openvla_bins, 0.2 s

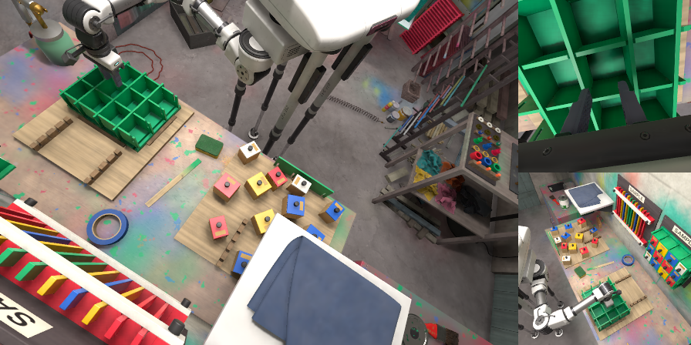R -499 -319 807, -22 36 91, -84 -54 1, 36. Base. Camera 1753, 22 -35 -91

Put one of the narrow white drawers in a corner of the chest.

162 145 130 128 128 128 84 128 128 128
